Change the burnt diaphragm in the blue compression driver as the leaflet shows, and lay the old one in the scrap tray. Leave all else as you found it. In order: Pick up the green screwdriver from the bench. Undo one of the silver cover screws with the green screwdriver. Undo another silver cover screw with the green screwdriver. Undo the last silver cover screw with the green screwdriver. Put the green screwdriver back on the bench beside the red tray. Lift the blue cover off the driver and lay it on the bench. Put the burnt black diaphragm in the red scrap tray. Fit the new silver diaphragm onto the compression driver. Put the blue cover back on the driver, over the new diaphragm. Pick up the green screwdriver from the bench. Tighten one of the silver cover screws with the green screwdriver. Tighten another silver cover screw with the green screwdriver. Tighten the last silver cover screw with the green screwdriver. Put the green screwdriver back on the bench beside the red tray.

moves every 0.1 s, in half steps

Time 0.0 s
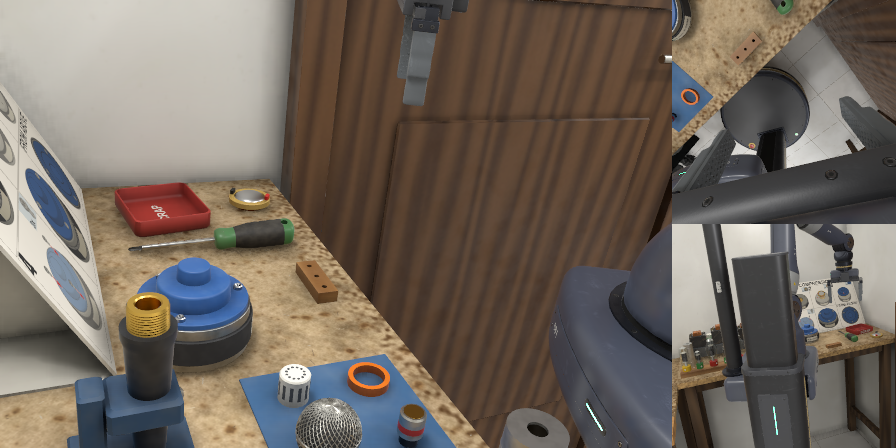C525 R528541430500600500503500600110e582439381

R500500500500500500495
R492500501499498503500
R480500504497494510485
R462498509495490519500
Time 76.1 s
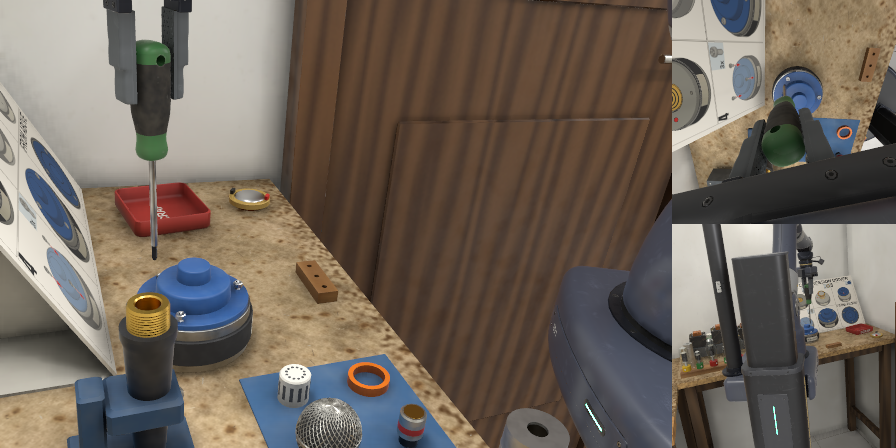C525 R468539389500600500580500560033e546451378

R509500512501606502500
R507500506500604500500
R503500503500598500500
R503500501500560500500
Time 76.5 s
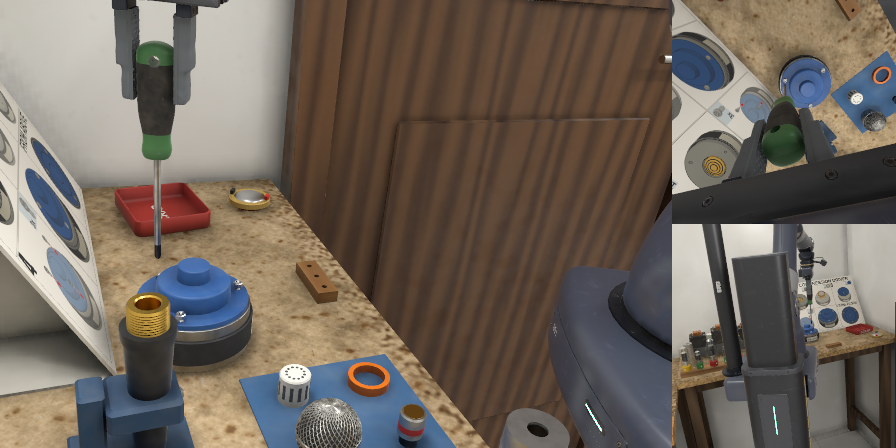C525 R469540390500600500600500491033e547451379

R503498501500520500500
hold
hold
R503510503
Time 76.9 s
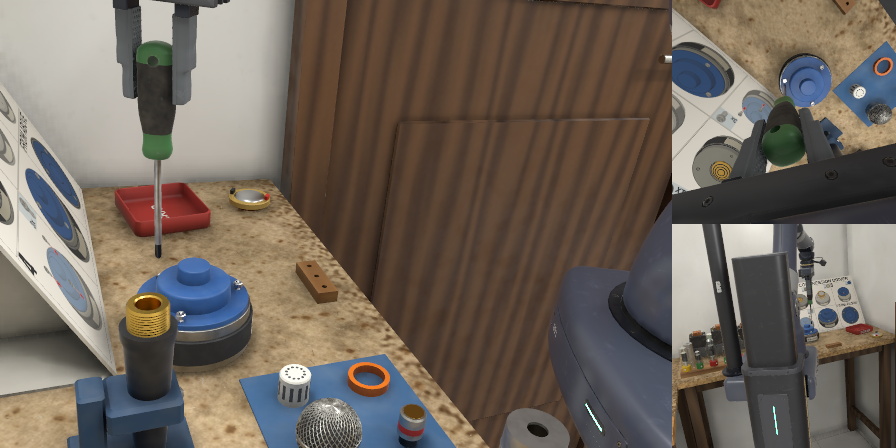C525 R469540391500600500599500488033e547451379

R506520504
R506522504
R503518501
R501514502
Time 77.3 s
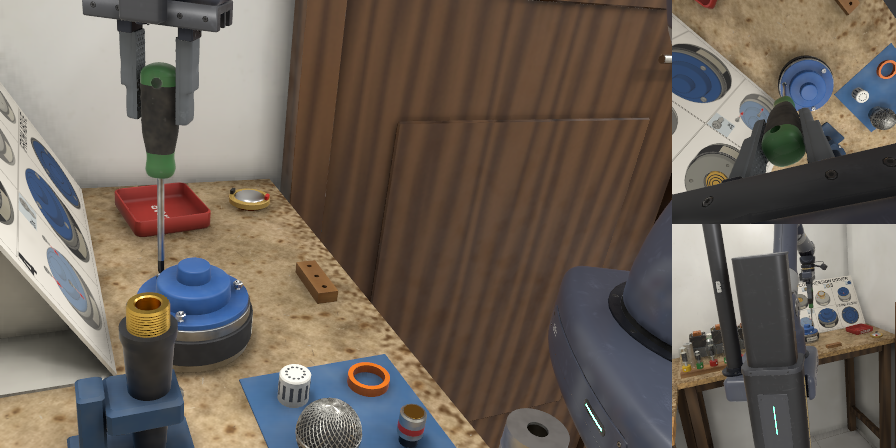C525 R469545391500600500599500488033e545452379

R503512501
hold
hold
hold
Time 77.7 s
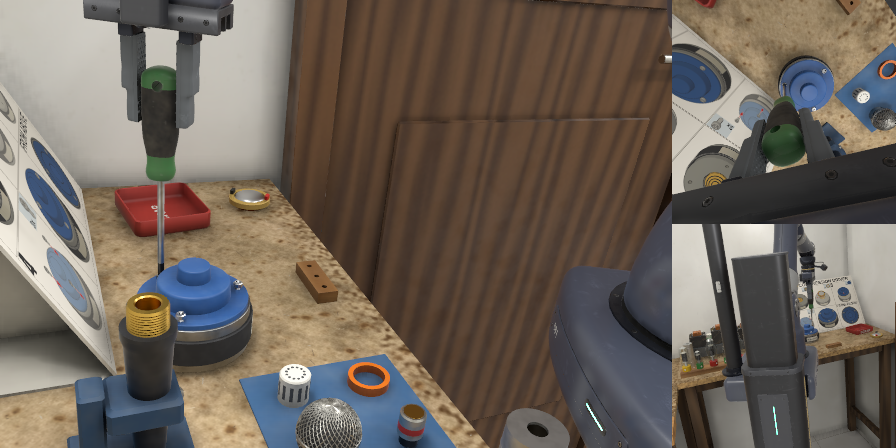C525 R469545391500600500599500488033e545452379

R500506500500452500500
R499504498500404500500
R499504498500388500500
R501504497500386500500
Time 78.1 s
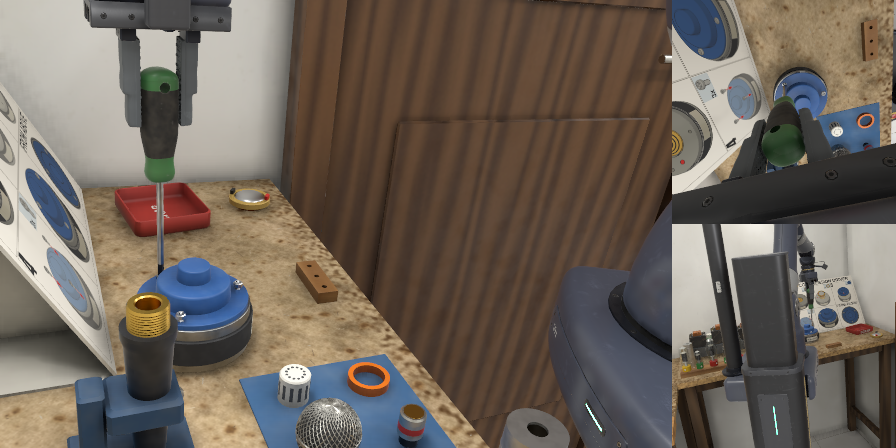C525 R469545391500600500585500552033e545452379

R501502497499386498500
R502502499499384498500
R504502499499386498500
R506502498499386498500
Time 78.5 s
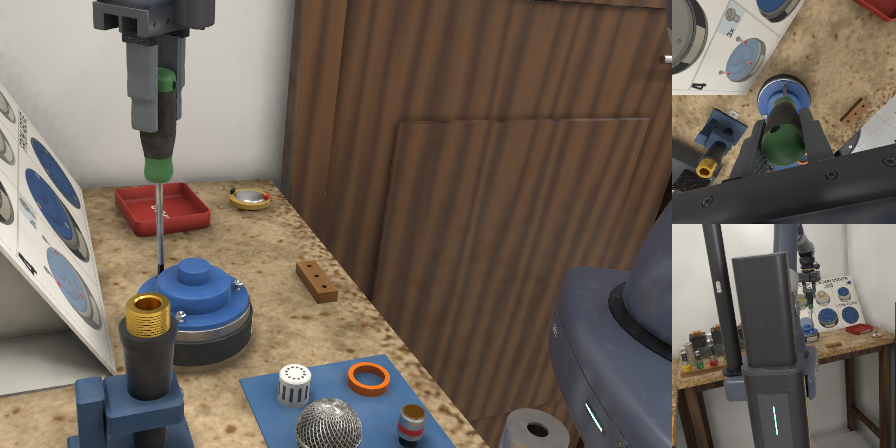C525 R469545391499600500515500599033e545452379

R506502498501386497500
R504502500501386497500
R504502500501384497500
R505502502501386497500
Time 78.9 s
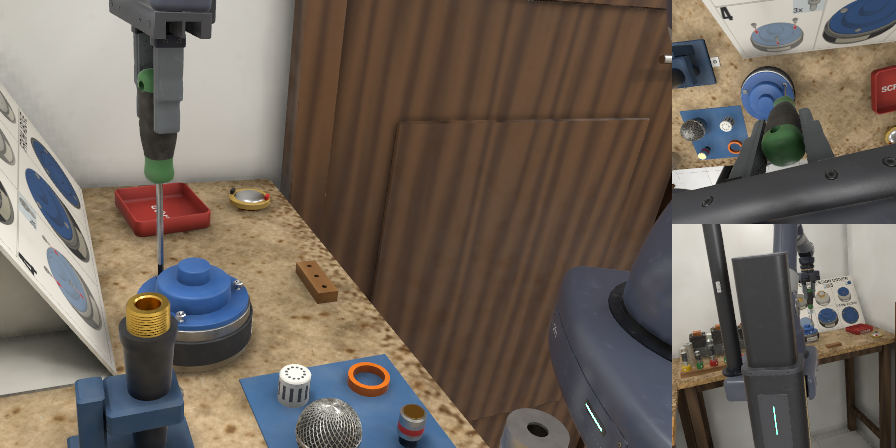C525 R469545390499600500435500576033e545452379

R507502501501384497500
R507502501501386497500
R505502502502386499500
R505502502502386499500
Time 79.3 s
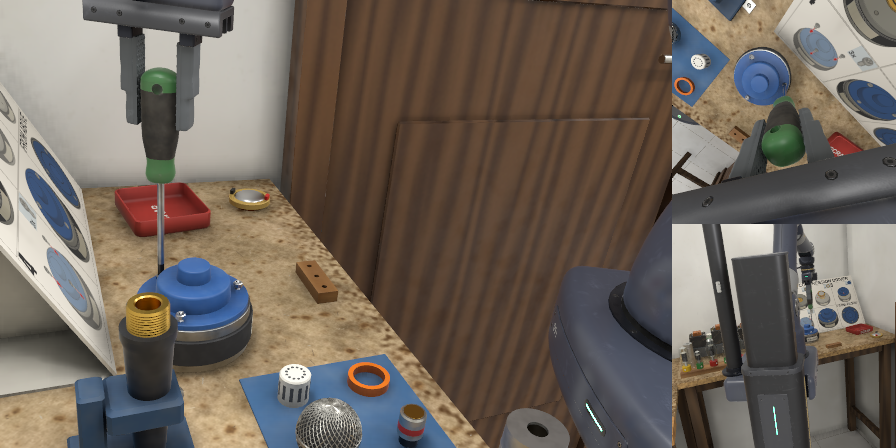C525 R470545390499600499400499499033e546451379

R504502505502386499500
R504500505502394499500
R503494503502434499500
R503488503502486499500
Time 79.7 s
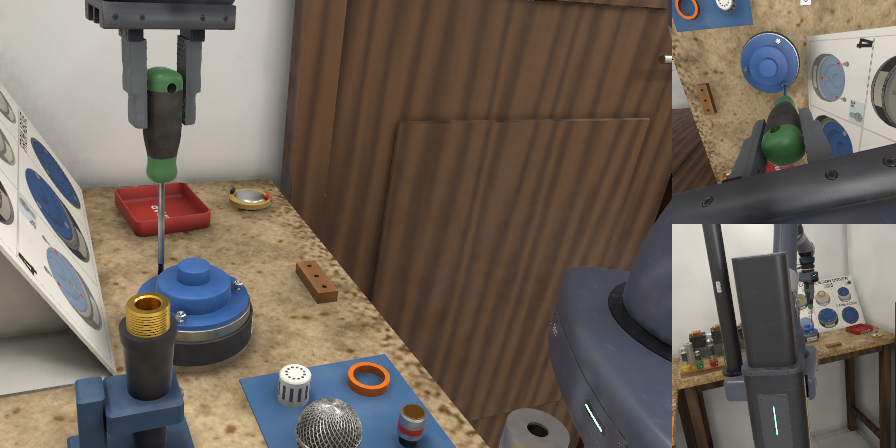C525 R470544390500600499418499442033e546451379

R503488501502544499500
R499494498502590499500
R499498498500610500500
R500498500500612500500
